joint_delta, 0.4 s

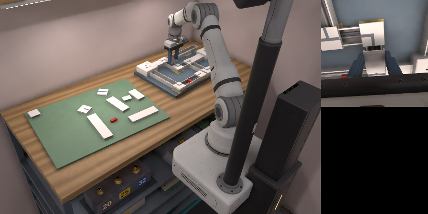R joints 25 50 69 0 61 -29, 667 -288 955, -1 0 -100, -6 100 0, 42. Torso joints 532. Base. Camera -367 762 1744, 58 -54 -61, -66 -75 4

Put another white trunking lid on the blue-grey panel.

R500512504500484500490
